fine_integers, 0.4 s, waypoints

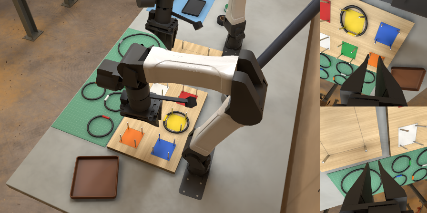R 271 -76 115, 4 19 -98, 5 98 19, 20. L 203 268 134, 1 -16 -99, -7 99 -16, 20. Camera 49 720 815, 19 -58 -79, -95 -32 1
27124,-7600,11459,866,30937,2963,1988,20268,26824,13367,-1028,31292,-2467,2012

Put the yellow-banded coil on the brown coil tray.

19955,4381,10896,1517,31021,4320,1988,18042,23916,10941,-1050,31096,-3862,2012
